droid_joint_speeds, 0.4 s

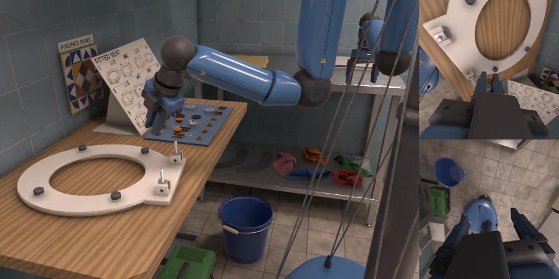R joints 50 -8 118 0 -110 -15, 270 -443 112, 0 0 -100, -57 -82 0, 94. L joints 56 -5 119 21 -94 48, 360 483 157, 47 5 -88, 87 14 47, 14. Torso joints 831. Base. Camera -369 936 509, 68 -60 -42, -67 -74 -2

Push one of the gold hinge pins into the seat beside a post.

[0.00, 0.00, 0.00, 0.00, 0.00, 0.00, 0.00, 0.59, 0.29, -0.36, 0.38, -0.54, 0.03, 1.00, 0.000, 0.000, 0.000, 0.000]
